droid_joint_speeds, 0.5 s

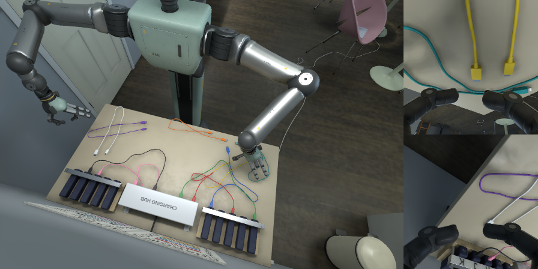R joints 104 84 -110 110 -70 3 -14, 465 -434 139, 19 16 -97, -65 76 0, 26, tips 0 -23 129, 23 101 130, 0 21 130, -23 103 129. L joints 107 70 -137 111 -81 -17 161, 352 525 49, -15 39 -91, -88 -48 -6, 25, tips 0 22 129, 23 -102 129, 0 -21 131, -23 -103 129. Torso joints 768. Base. Camera 768 305 966, -46 -8 -89, -26 96 5

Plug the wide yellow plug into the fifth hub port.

[0.00, 0.00, 0.00, 0.00, 0.00, 0.00, 0.00, 0.80, 0.000, 0.000, 0.000, 0.000, 0.000, 0.000, 0.000, 0.000, 0.000, 0.000, 0.000, 0.000, -0.05, 0.01, -0.01, -0.02, 0.05, -0.04, -0.03, 0.80, 0.000, 0.000, 0.000, 0.000, 0.000, 0.000, 0.000, 0.000, 0.000, 0.000, 0.000, 0.000, 0.000, 0.000, 0.000, 0.000]
